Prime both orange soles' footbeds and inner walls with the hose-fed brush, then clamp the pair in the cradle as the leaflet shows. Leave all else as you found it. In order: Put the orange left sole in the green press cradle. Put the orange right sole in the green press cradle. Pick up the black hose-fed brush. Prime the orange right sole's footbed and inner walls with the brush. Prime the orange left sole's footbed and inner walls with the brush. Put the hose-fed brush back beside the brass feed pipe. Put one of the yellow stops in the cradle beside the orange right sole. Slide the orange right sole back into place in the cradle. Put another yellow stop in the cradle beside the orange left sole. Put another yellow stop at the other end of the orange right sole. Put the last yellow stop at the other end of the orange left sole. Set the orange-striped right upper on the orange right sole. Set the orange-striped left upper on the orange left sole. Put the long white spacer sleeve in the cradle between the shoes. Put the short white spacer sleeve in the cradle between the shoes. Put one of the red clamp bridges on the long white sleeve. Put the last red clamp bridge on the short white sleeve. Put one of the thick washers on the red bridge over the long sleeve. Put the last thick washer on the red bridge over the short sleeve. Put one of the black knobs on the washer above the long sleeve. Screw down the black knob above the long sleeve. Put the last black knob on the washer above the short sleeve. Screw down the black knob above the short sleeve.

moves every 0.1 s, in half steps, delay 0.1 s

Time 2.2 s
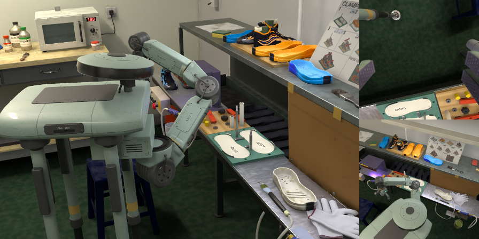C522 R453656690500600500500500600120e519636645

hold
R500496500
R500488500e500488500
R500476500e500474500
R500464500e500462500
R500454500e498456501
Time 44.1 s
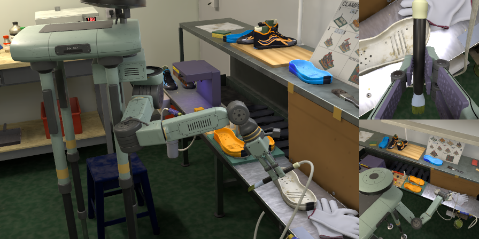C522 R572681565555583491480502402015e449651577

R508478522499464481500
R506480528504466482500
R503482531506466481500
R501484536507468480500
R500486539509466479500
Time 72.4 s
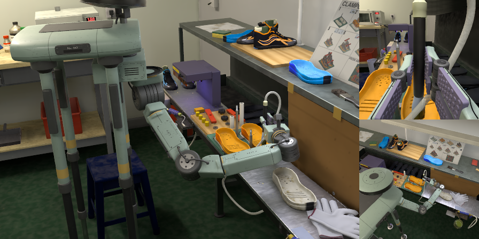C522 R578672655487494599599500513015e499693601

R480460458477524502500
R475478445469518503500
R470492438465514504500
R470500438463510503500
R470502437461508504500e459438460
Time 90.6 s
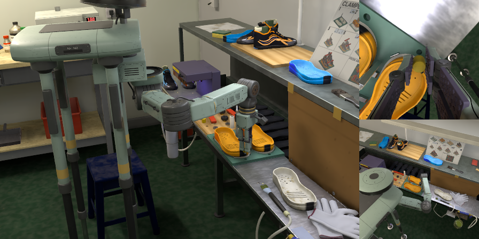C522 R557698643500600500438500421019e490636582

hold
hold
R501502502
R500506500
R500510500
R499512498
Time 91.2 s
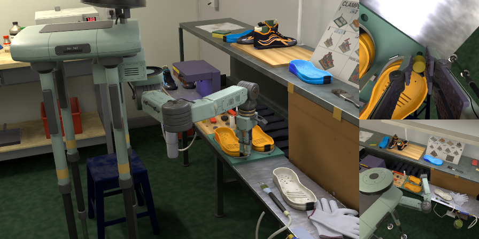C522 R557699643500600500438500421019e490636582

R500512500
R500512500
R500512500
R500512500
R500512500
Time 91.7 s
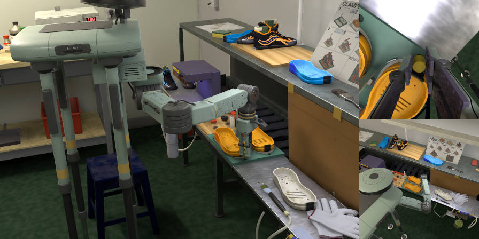C522 R557702643500600500438500421019e490638582

R498512501
R500512500
R500510500
hold
R500500500
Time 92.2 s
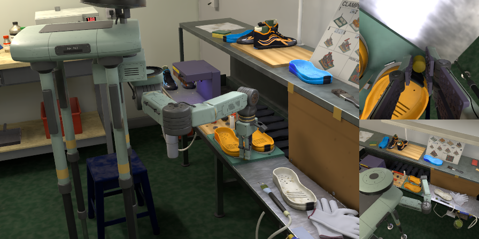C522 R557704642500600500438500421019e490639582

hold
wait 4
R500500500500500500510
R500500500500500500505
hold
hold
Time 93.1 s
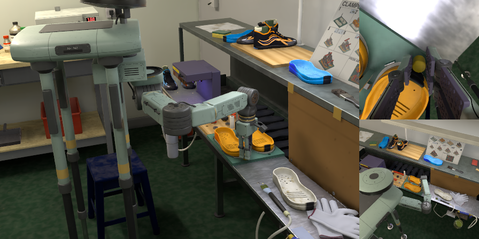C522 R557704643500600500438500421023e490639582

hold
hold
R500480500
R498460505
R490450525500498500500
R482450549500494500500
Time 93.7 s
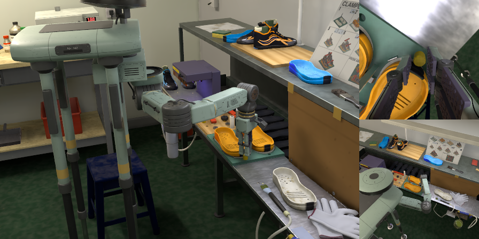C522 R557698644501600500439500421023e490635583

R471456577500490500500
R461466602500488500500
R453484625505486502497
R451496642514488503500
R510508486502504499500e486510490 B500500500
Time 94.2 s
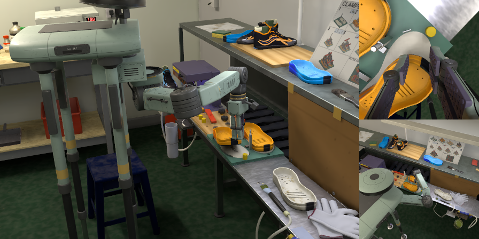C522 R549687664502600493450495413025e503624590

R532510420497514497505
hold
hold
hold
hold
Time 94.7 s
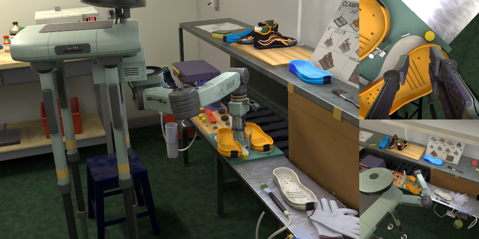C522 R553689654503600491445494417030e497627587

hold
hold
hold
R498502505500506500503
R495502510500514500510
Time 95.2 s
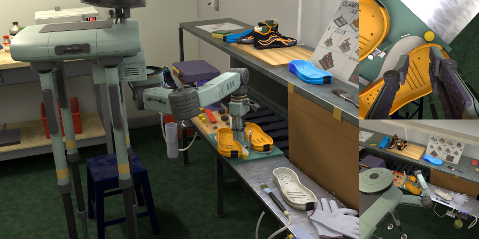C522 R552689654503600491443495418030e497627586

R492504518500522500500
R488504524501528497512
R485504529501534497500
R484504532501536497513
R486506531499538498500
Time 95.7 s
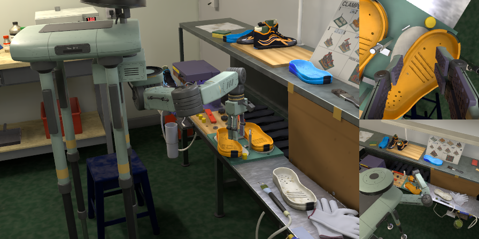C522 R550690659502600491426496433049e499625588

R484506532499538498513
R484506532501540497500
R484504532501538497512
R484504532501538497500
R486506531501538497512
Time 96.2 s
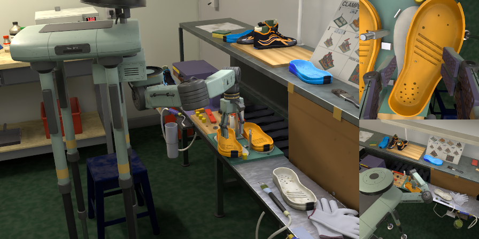C522 R545691668501600490406498465072e506620593

R486506531501538497500
R484506532501538497511e521494516
R485504527501534497500
R488504524502528499506
R492502518500522500500
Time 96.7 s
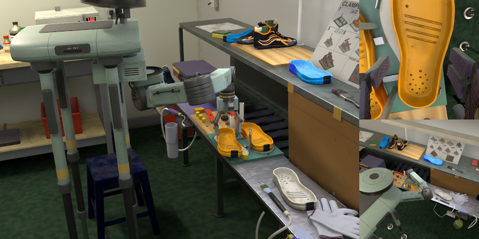C522 R542692675501600491400500494087e510619597

R494502513500514500500
hold
R498500501502502499500
hold
R500500500500500500500
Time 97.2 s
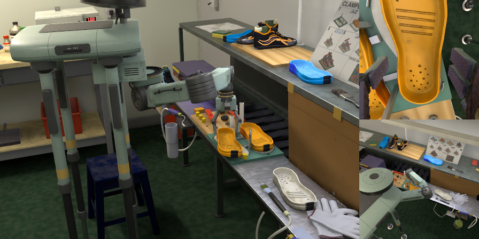C522 R540693677500600491400501503088e511617598

R500502500
R501512502497500503500
R501522502496500508500
R503532501496500508500
R501536502498500505500
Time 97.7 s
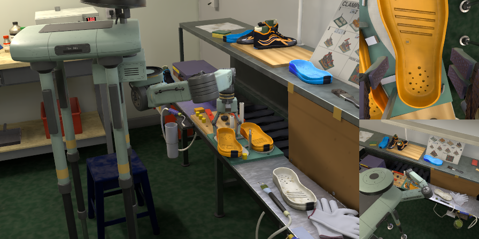C522 R541696678497599489400497503088e514618600

R501532502499502503500
R500528500
R500526500500500500500
R500522500
R500514500
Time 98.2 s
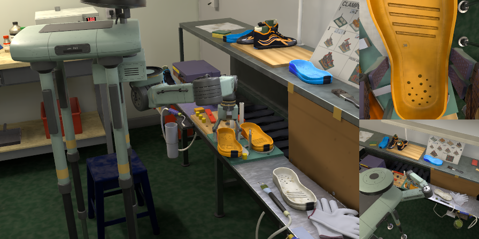C522 R541704678495599489400495504088e517622601

R500504500
hold
R500498500500500500474
R500500500
hold
hold
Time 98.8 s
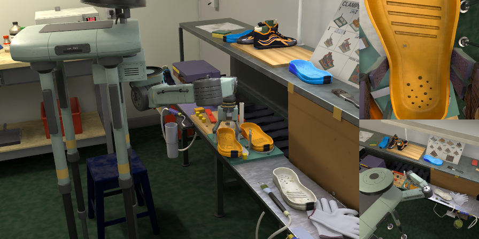C522 R541705678495599489400495504081e517623601

hold
hold
hold
hold
hold
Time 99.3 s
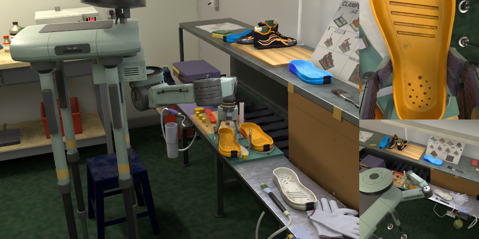C522 R541705678495599489400495504070e517622601

R500502500500500500492
hold
hold
hold
R500502500500500500508
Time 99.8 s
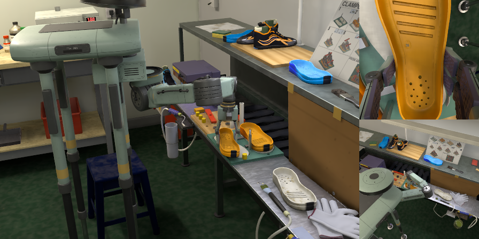C522 R541705678495599489400495504063e517622601

hold
hold
R499496503503500497500
R498490505505498492500
R498486511505490492500
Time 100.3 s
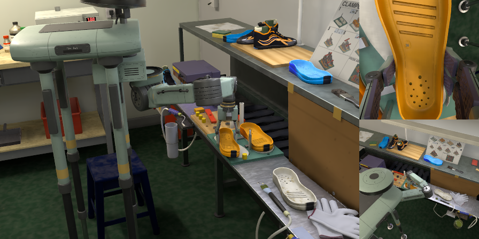C522 R541704678497599490400497503064e516622600

R498490518504482494500
R503496520503476497500
R504500518502472499500
R507500512500476500500e513514506
R506504504500482500500e508514504
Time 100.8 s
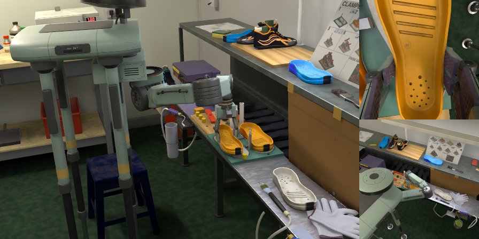C522 R541703682502600493401501487064e517622601

R504508500500490500500
R502510499
R500512500
R500512500
R500512500
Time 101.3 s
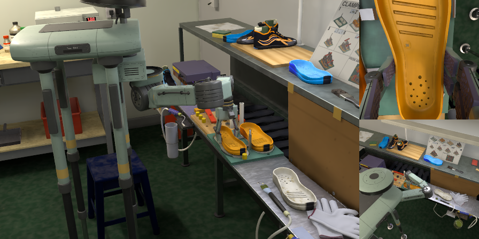C522 R542705683502600493402501479064e518625601

R502512499
R502512499501500502506
hold
hold
hold
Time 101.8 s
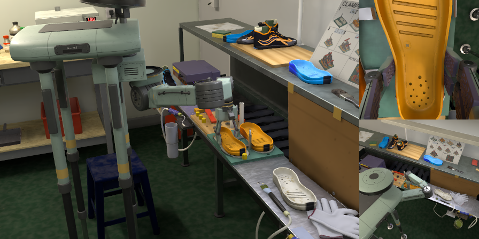C522 R542706683503600493402501479064e519625602

hold
R502506499
R502504499500500500524
hold
R502502499
hold
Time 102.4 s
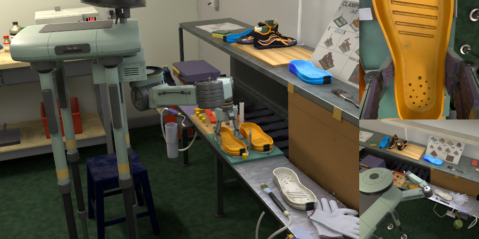C522 R542706683503600492402501479068e519625602

hold
hold
hold
hold
R498480501
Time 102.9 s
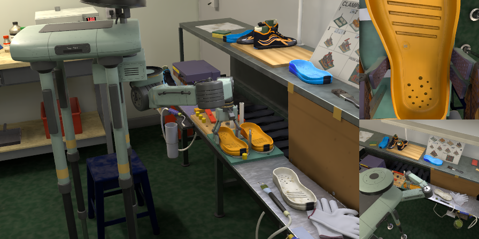C522 R542706683503600492402501479088e519625602

R498458501
R496440500500498500500
R488438502501494502493
R471454513501482502500
R453478528500472500486
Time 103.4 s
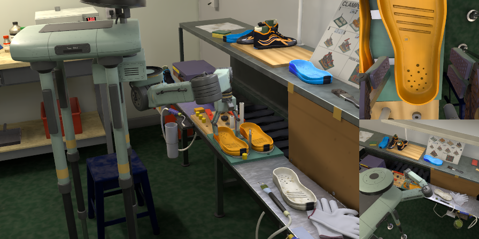C522 R539693684503600493404501473081e516619601

R455498551500464500500
R469504571501462502491
R478506583501460502500
R478506585500460500489e567510577
R478506583500462500500
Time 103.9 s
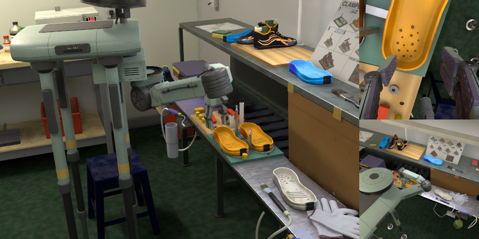C522 R531693699504600494416500445065e526618612

R480506582501462502488
R480506582501460502500
R479506581502462499489
R479506581502462499500
R480504582503460501489
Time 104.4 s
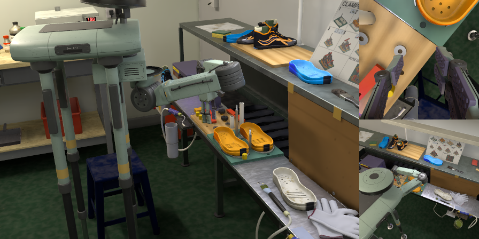C522 R525695721506600496440500420044e540620634

R479506581501462502500
R479506581500462500490
R482506571502468499500
R486504559502472499500
R493512537502482499500
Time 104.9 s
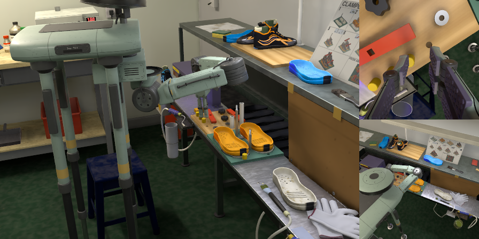C522 R520696742507600498472500404031e547622660

R496518518e506518517
R500514506501498502500
hold
R500500500
hold
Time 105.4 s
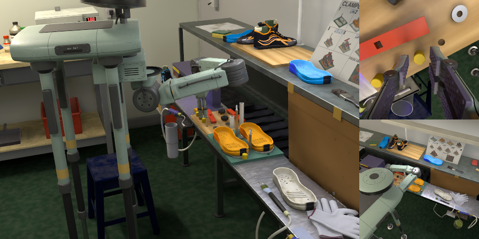C522 R519699745506600498475500403031e547625662

R500502500
R502512499
R504524499
R504528499
R504524499
R502512499
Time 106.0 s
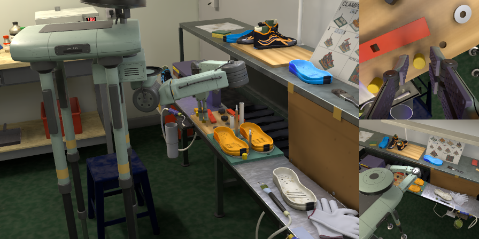C522 R520703744506600498475500403031e548627662

hold
R500500500
R500500500501498497484
hold
R500500500500500500500
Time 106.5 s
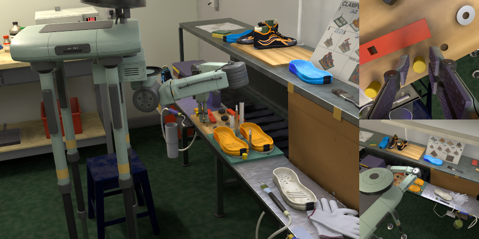C522 R520704744507600499476501403023e548627662

hold
hold
hold
R500500500500500500494
hold
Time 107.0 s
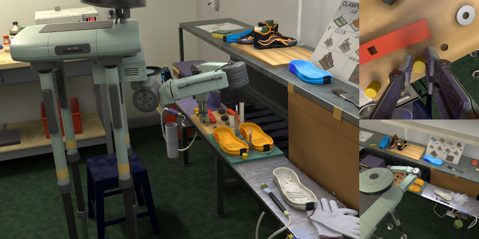C522 R520704744506600499476500403019e548627662

hold
hold
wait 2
R499480498
R496462491500502500500
R492452462500506500500
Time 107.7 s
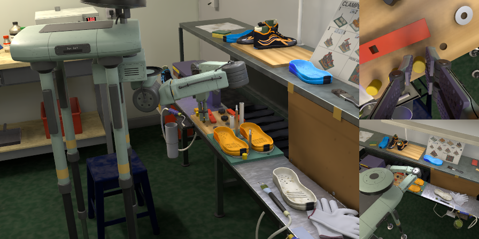C522 R520701744506600499475500403019e548625661

R488452434500510500500
R484452412500514500500
R483454404498516501500
R492458398498518501500e463486390
R504466398498518501500
